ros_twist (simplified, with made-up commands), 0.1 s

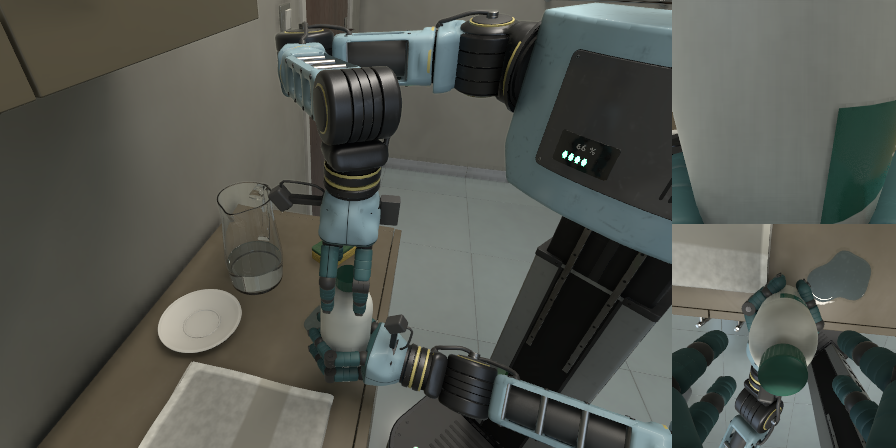R 387 -158 243, 0 0 -100, -69 -73 0, 74, tips 20 -46 131, 19 45 131, -19 45 131, -19 -45 131. L 410 -193 108, 53 -85 1, -85 -53 1, 15, tips 19 16 127, 19 -15 127, -19 -16 127, -19 15 127. Camera 606 106 582, -48 -64 -60, -80 59 1

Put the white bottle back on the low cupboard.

right_twist: {linear: {x: 0.000, y: -0.005, z: -0.015}, angular: {x: -0.22, y: -0.21, z: 0.03}}
right_gripper: {position: 0.077}
right_thumb: {thumb_x: 0.000, thumb_y: 0.000, thumb_z: 0.000}
right_index: {index_x: 0.000, index_y: 0.000, index_z: 0.000}
right_middle: {middle_x: 0.000, middle_y: 0.000, middle_z: 0.000}
right_ring: {ring_x: 0.000, ring_y: 0.000, ring_z: 0.000}
left_twist: {linear: {x: 0.000, y: 0.000, z: 0.000}, angular: {x: 0.00, y: 0.00, z: 0.00}}
left_gripper: {position: 0.000}
left_thumb: {thumb_x: 0.000, thumb_y: 0.000, thumb_z: 0.000}
left_index: {index_x: 0.000, index_y: 0.000, index_z: 0.000}
left_middle: {middle_x: 0.000, middle_y: 0.000, middle_z: 0.000}
left_ring: {ring_x: 0.000, ring_y: 0.000, ring_z: 0.000}
